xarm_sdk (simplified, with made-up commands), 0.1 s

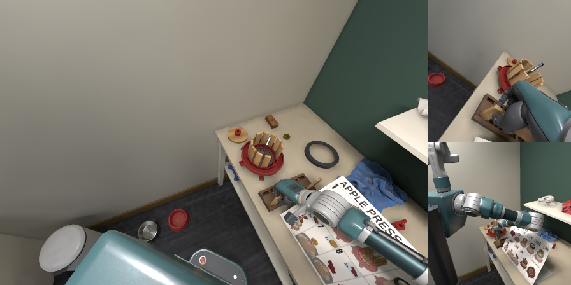R 420 -125 110, 0 0 -100, 70 71 0, 5, tips 15 33 124, 15 62 125, 6 44 74, -10 40 66, -21 39 60. Base. Camera 121 24 763, 56 23 -80, 39 -92 0
arm.set_servo_cartesian([419.6, -125.0, 109.5, 179.9, 0.2, 135.3])
arm.set_gripper_position(47)
arm.move_thumb(15.0, 32.9, 124.0)
arm.move_index(15.4, 62.5, 125.1)
arm.move_middle(6.5, 43.9, 74.2)
arm.move_ring(-9.8, 40.1, 65.9)
arm.move_little(-21.1, 38.7, 59.9)
base.move(0.0, 0.0, 0.0)

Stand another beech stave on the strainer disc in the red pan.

arm.set_servo_cartesian([420.0, -125.5, 109.9, 179.9, 0.3, 135.3])
arm.set_gripper_position(9)
arm.move_thumb(15.0, 35.9, 124.0)
arm.move_index(15.4, 58.4, 125.1)
arm.move_middle(6.5, 43.6, 73.8)
arm.move_ring(-9.8, 39.7, 65.1)
arm.move_little(-20.9, 38.6, 59.9)
